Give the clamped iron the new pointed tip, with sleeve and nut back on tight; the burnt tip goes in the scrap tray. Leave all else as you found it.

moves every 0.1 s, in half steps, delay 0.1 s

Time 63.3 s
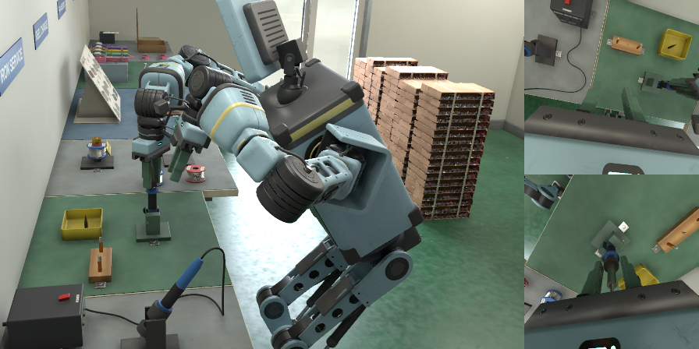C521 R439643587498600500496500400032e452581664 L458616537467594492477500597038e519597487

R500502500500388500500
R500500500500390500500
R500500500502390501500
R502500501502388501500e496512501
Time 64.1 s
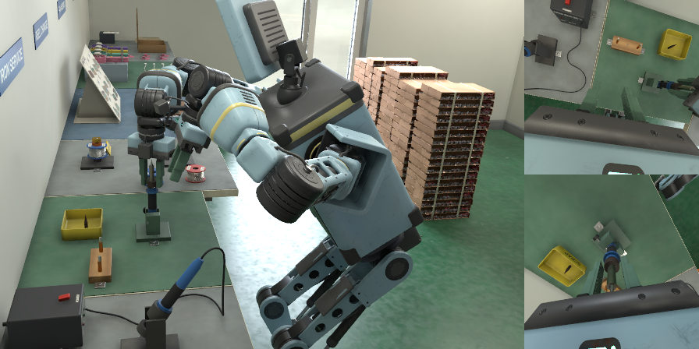C521 R439643587499600499600501506032e449589665 L458616537467594492477500597038e519597487

R500502500502390501500
R500500500500388500500e497510497
R500500500500388500500
R500500500500390500500
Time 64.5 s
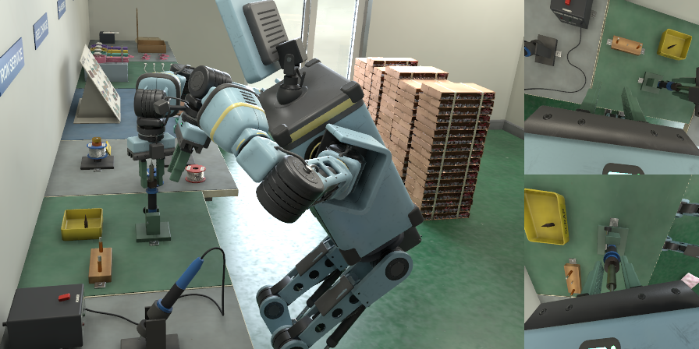C521 R439643587499600500570501571032e448592665 L458616537467594492477500597038e519597487

R500502500502390501500
R500500500502390501500
R500500500502390501500e500504500
R500500500500388500500
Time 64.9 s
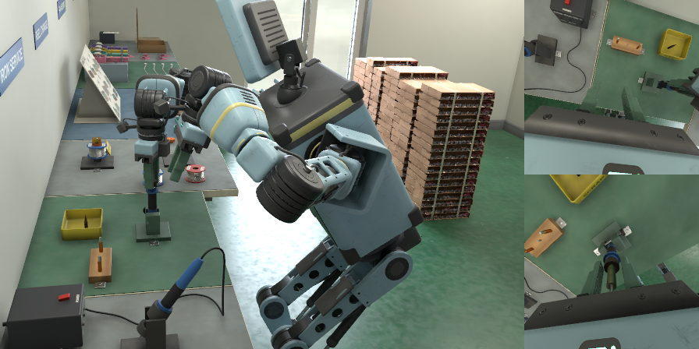C521 R439643587499600501485499599032e447595664 L458616537467594492477500597038e519597487

R500500500500388500500
R500500500500388500500
R500502500502388501500
R500500500502396501500
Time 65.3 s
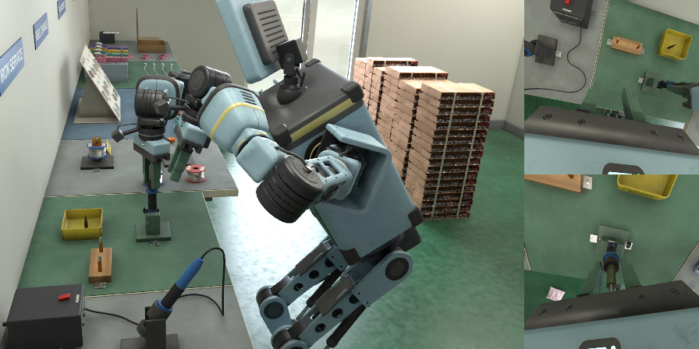C521 R439643587499600500416499555032e447597664 L458616537467594492477500597038e519597487

R500500500500436500500
R500500500500476500500
hold
hold
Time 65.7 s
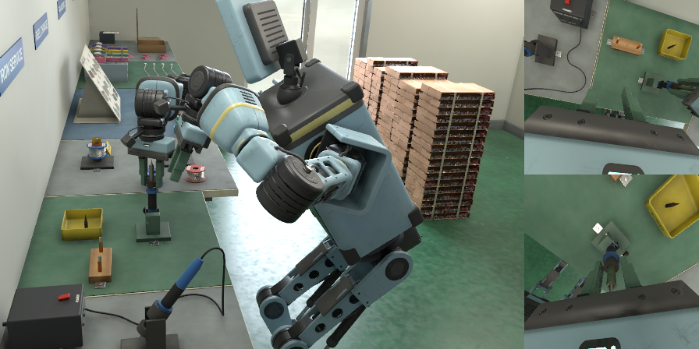C521 R438643587498600500404499528032e447598664 L458616537467594492477500597038e519597487

R502500501500548500468e502490501
R502500501500594500500
R500500500500610500500
R498500499498612499500
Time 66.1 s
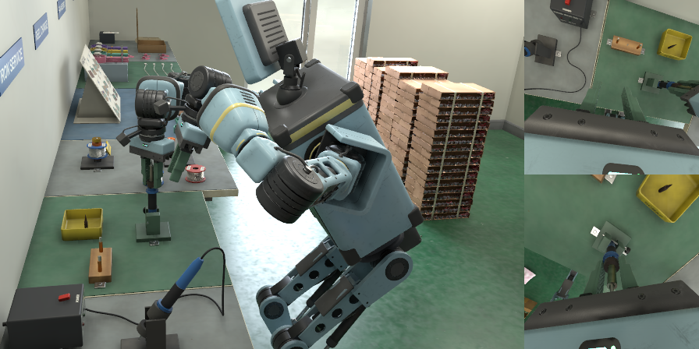C521 R439643587499600501426499567024e447596664 L458616537467594492477500597038e519597487

R498500499498610499500
R498500499498610499500
R498500499500612500500e504484501
R498500499500612500500
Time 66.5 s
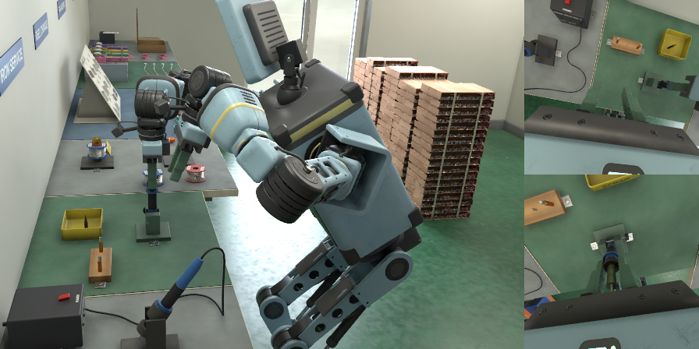C521 R439643587499600501499499600024e448594664 L458616537467594492477500597038e519597487

R498500501498612501500
R498498501498612501500
R498498501500612500500
R498498501500612500500
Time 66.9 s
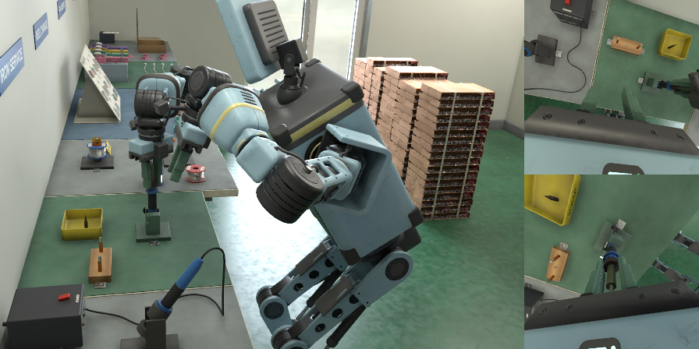C521 R439643587499600500574500567024e448592664 L458616537467594492477500597038e519597487

R498498501498610499500e505478504
R498498501498612499500
R498498501500612500500
R499498502500610500500
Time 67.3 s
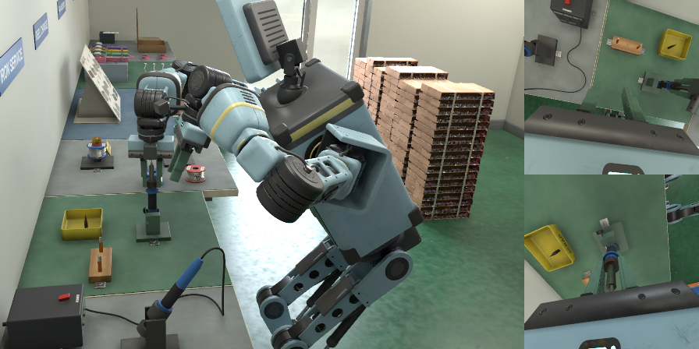C521 R439643587499600499600501491024e449588665 L458616537467594492477500597038e519597487

R499498502500612500500
R499498502500612500500
R499498502498612499500
R499498502498610499500e511474499
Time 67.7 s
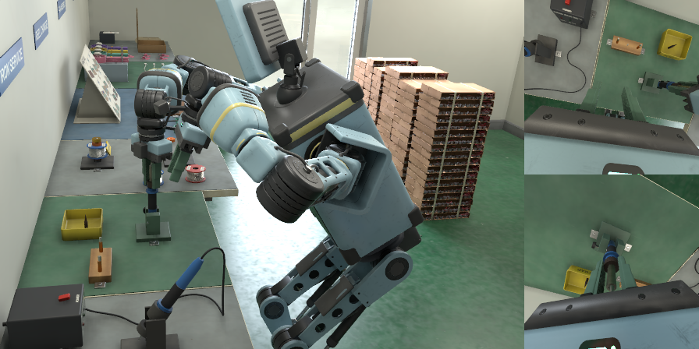C521 R439643587499600500551500414024e451584665 L458616537467594492477500597038e519597487

R500498500498610499500
R498498499498612499500
R498496499498612499500
R498496499498596499510
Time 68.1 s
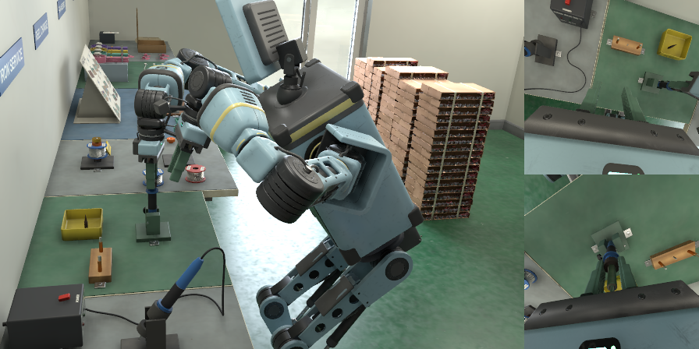C521 R439643587498600500481500402024e453579664 L458616537467594492477500597038e519597487

R498496499500520500508
R500498500499436502500
R502502501500396500500
R499502502500388500500
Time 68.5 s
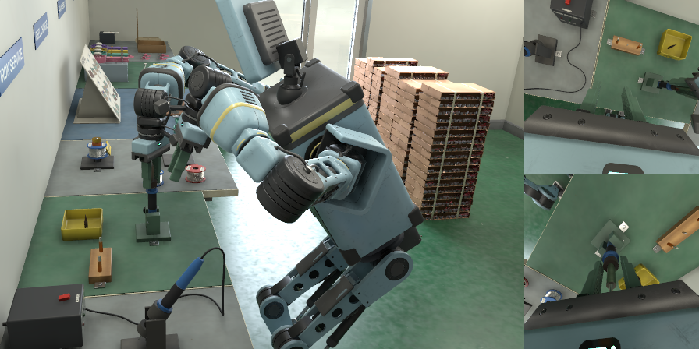C521 R439643587498600500496500400032e452581664 L458616537467594492477500597038e519597487

R498502499500388500500e491518502
R500500500502388501500
R502500499501388502500
R502502501500390500500
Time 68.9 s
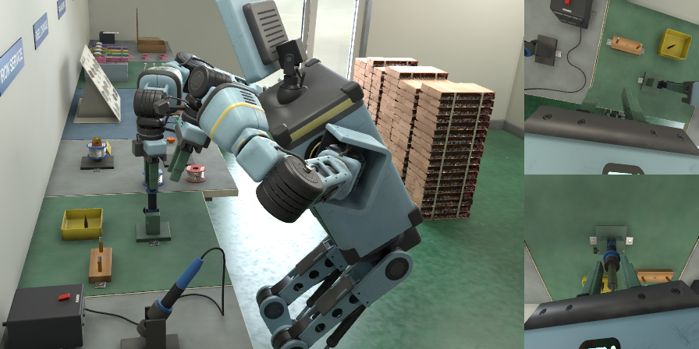C521 R439643587498600500572501430032e450585665 L458616537467594492477500597038e519597487

R500500500500390500500
R498500499500390500500
R500500500502390501500e496514499
R500500500502388501500
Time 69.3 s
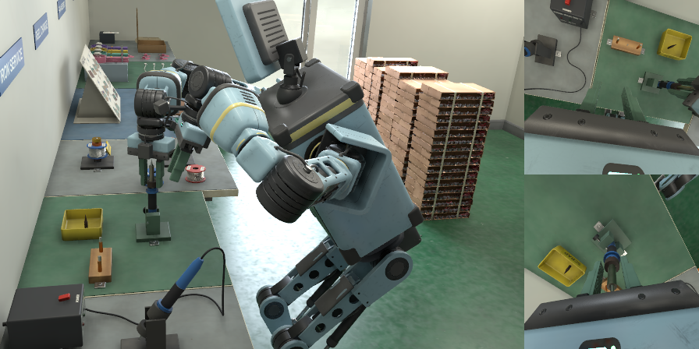C521 R439643587499600499600501495032e449590665 L458616537467594492477500597038e519597487

R502500501500388500500
R500502500500388500500e498508501
R500502500502388501500
R500500500502390501500
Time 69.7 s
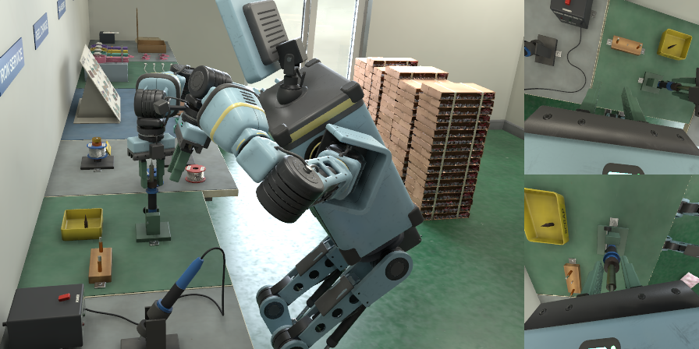C521 R438643587499600500570501571032e448592665 L458616537467594492477500597038e519597487

R500500500500390500500
R500500500500390500500
R500500500502388501500
R502500501502388501500
